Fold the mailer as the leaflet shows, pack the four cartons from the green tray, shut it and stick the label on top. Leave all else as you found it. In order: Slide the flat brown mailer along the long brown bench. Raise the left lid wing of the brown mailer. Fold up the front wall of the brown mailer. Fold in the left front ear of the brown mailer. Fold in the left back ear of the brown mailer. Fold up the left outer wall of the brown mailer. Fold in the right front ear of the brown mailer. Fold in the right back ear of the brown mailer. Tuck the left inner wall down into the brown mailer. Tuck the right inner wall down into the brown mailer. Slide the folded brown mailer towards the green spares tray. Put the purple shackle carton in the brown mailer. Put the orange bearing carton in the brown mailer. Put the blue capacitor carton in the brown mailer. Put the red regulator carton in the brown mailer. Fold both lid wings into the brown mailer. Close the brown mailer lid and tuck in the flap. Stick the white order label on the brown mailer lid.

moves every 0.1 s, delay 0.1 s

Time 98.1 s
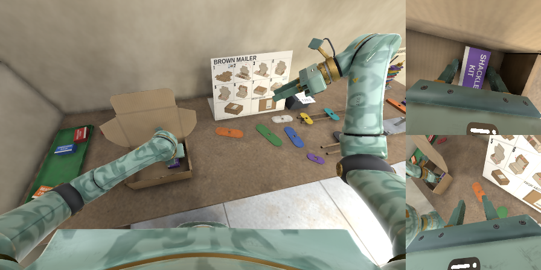C555 R564579347434573518543517589039e601583279 L467641318493595530598500522065e409599265 E500554

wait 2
L500499500
L500482499
L500456499
L493440498
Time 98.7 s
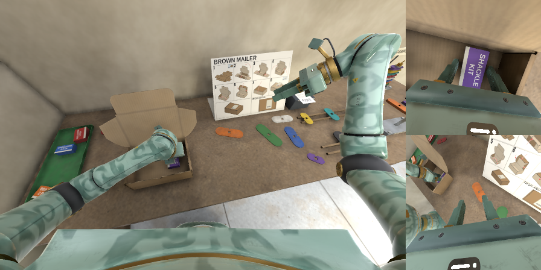C555 R564578347434573518543517589039e601583279 L467636317493595530598500522065e409599266 E500554

L482440495e474464528
L468457491500494500500e459455521
L457478487500485501497
L448495482499479500500
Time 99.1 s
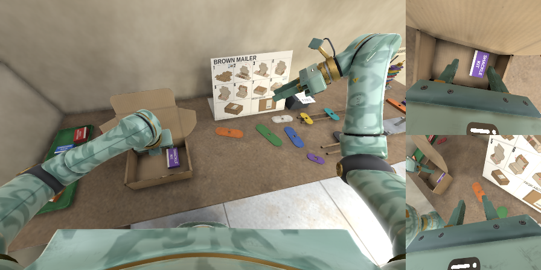C555 R564579347434573518543517589039e601583279 L458615315492595530596499527065e400587274 E500554

L440502480500479500500
L435504478500479500500e454478454
L434504478500480501500e457473451
L434504478499480501500
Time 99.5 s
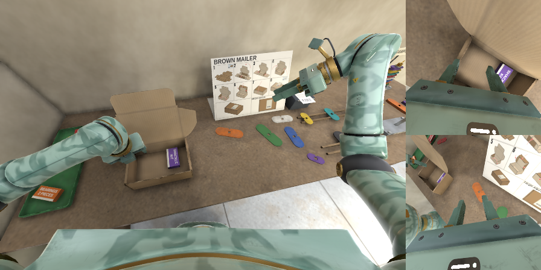C555 R564578347434573518543517589039e601583279 L437616308485595527586499551062e382577261 E500554

L435504478499480501496
L435504478500480500500
L436503478500481500500
L436503478500481500500
